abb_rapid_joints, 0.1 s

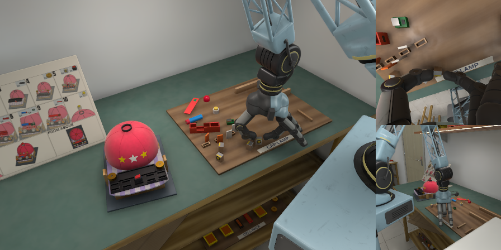R joints -15 38 -40 145 86 27 34, 414 -123 31, 5 5 -100, -73 -68 -7, 20, tips 0 -23 158, 30 125 157, 0 21 161, -30 124 157. Torso joints 553. Camera 77 481 656, 56 -52 -64, -71 -70 -6
MoveAbsJ [-15.1,37.8,-40.4,145.5,86.1,27.0,33.7], vmax, fine, tool0;
g_MoveTo 20.1;
Set_thumb [0.0,-22.7,158.3];
Set_index [30.3,124.9,156.7];
Set_middle [0.0,20.6,160.6];
Set_ring [-30.3,124.2,157.2];
Set_torso [552.6];

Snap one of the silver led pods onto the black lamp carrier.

MoveAbsJ [-15.0,38.0,-40.2,145.4,86.7,27.0,33.2], vmax, fine, tool0;
g_MoveTo 20.3;
Set_thumb [0.0,-22.6,158.3];
Set_index [30.3,124.7,156.9];
Set_middle [0.0,20.7,160.5];
Set_ring [-30.3,124.3,157.1];
